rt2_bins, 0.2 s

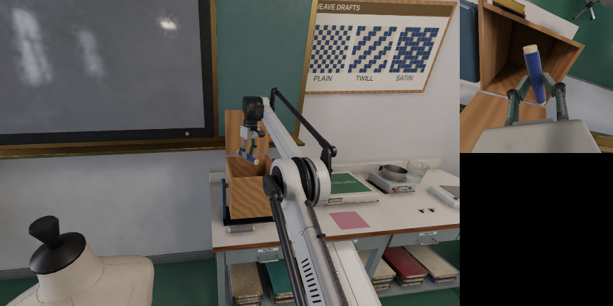R 949 -1 399, 6 2 -100, -50 87 -2, 27. Base. Camera 72 190 800, 91 -10 -40, -11 -99 0

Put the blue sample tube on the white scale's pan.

0 128 128 128 128 128 128 254 128 117 128
